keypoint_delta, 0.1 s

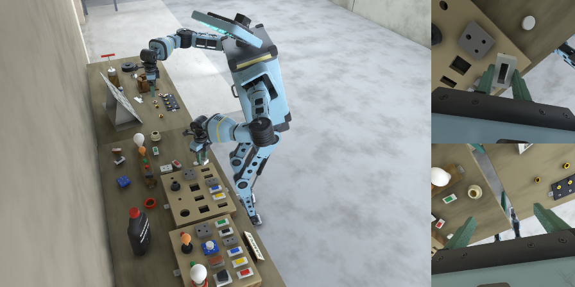R -378 990 1727, -1 100 0, -11 0 99, 110. L -91 1123 1269, 0 100 0, 66 0 75, 32. Base. Camera 1258, -1 63 78, 100 2 0

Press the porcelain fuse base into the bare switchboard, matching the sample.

R500500500 L497495448484500498518500500
